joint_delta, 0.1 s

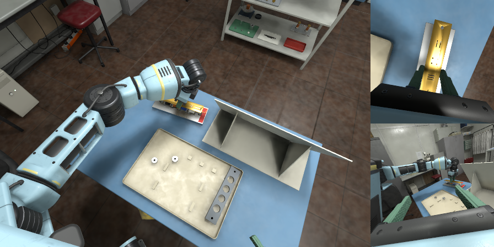R joints 67 42 -34 125 111 -46 142, 422 -40 289, 2 100 -7, 100 -2 -4, 110. L joints 110 41 -84 47 -106 93 132, 615 487 71, -15 20 -97, 81 59 0, 39. Torso joints 347. Base. Camera 364 67 783, 26 39 -88, 84 -54 1

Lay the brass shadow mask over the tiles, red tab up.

L497493500489499495497490
